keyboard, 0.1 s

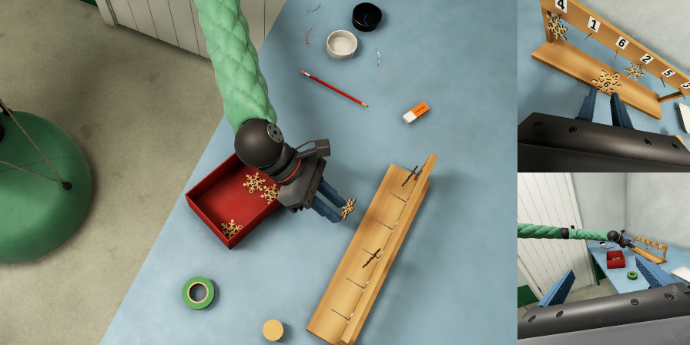R -437 763 52, 70 7 71, 71 -11 -69, 110. L 144 961 314, 71 58 -40, -34 -22 -91, 26. Camera 1042, 0 93 38, 100 0 0

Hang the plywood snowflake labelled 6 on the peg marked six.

L> d8 f2 s2 k2 l1 x3
